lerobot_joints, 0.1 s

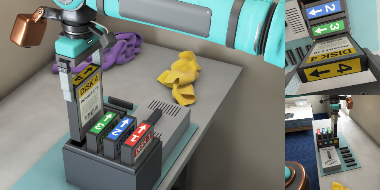R joints 20 1 87 0 92 3, 624 -205 273, 0 0 -100, 39 92 0, 101. Camera 420 631 839, 7 -81 -58, -100 -9 0
{"j1.pos": 20.0, "j2.pos": 0.6, "j3.pos": 87.3, "j4.pos": 0.1, "j5.pos": 92.3, "j6.pos": 3.0, "grip.pos": 92}

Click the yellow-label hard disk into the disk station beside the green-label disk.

{"j1.pos": 19.9, "j2.pos": 0.2, "j3.pos": 88.3, "j4.pos": -0.1, "j5.pos": 91.1, "j6.pos": 3.1, "grip.pos": 83}
